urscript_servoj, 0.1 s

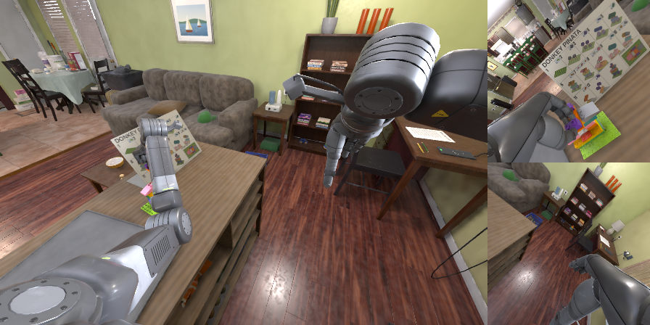R joints 114 18 -83 102 -101 96 -97, 436 7 426, 0 0 -100, 100 0 0, 96, tips 15 -12 123, 21 106 124, 4 106 125, -13 107 122, -28 104 102. L joints 47 18 34 81 -37 -96 26, 453 619 213, 0 0 -100, -16 -99 0, 11, tips 15 -34 124, 24 -60 125, 6 -59 126, -10 -42 56, -22 -42 51. Torso joints 374. Base. Camera 73 40 662, 73 35 -59, 43 -90 0
servoj([1.9945, 0.3167, -1.4450, 1.7838, -1.7677, 1.6688, -1.6970]) # right
rq_move(0) # right
set_thumb([0.015, -0.012, 0.123]) # right
set_index([0.021, 0.106, 0.124]) # right
set_middle([0.004, 0.106, 0.125]) # right
set_ring([-0.013, 0.107, 0.122]) # right
set_little([-0.028, 0.104, 0.102]) # right
servoj([0.8193, 0.3222, 0.5977, 1.4215, -0.6437, -1.6711, 0.4545]) # left
rq_move(227) # left
set_thumb([0.015, -0.034, 0.124]) # left
set_index([0.024, -0.060, 0.125]) # left
set_middle([0.006, -0.059, 0.126]) # left
set_ring([-0.010, -0.042, 0.056]) # left
set_little([-0.022, -0.042, 0.051]) # left
set_torso([0.374])
set_base([0.000, 0.000, 0.0000])

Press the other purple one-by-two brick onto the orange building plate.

servoj([0.8133, 0.3196, 0.6000, 1.4188, -0.6428, -1.6634, 0.4595]) # left
rq_move(255) # left
set_thumb([0.017, -0.051, 0.119]) # left
set_index([0.023, -0.052, 0.122]) # left
set_middle([0.005, -0.049, 0.122]) # left
set_little([-0.021, -0.042, 0.051]) # left
